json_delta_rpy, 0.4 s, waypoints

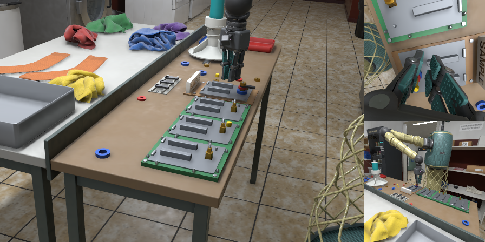R 513 -312 89, -1 1 -100, 44 -90 -1, 15. Camera 1073 864 515, -29 -86 -42, -95 30 5

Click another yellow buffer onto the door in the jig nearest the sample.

{"arm": {"position": {"x": -57.9, "y": -134.9, "z": 0.1}, "rotation": {"roll": -0.8, "pitch": 0.0, "yaw": -25.9}}}
